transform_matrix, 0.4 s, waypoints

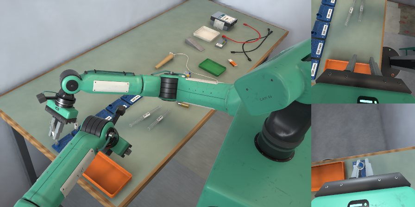R 705 -20 73, 6 51 -86, 98 -18 -4, 13. L 449 -72 109, -10 -50 -86, -98 20 0, 40. Camera 143 459 900, 27 -68 -68, -89 -45 10
right matrix: 0.171 0.984 0.056 0.705 0.845 -0.176 0.506 -0.020 0.507 -0.039 -0.861 0.073; gripper: 0.013
left matrix: -0.172 -0.980 -0.104 0.449 -0.843 0.201 -0.499 -0.072 0.510 0.002 -0.860 0.109; gripper: 0.040

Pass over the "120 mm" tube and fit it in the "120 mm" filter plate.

right matrix: 0.146 0.984 0.104 0.701 0.852 -0.178 0.492 -0.021 0.503 0.017 -0.864 0.057; gripper: 0.000
left matrix: -0.171 -0.980 -0.104 0.450 -0.844 0.200 -0.498 -0.072 0.509 0.003 -0.861 0.108
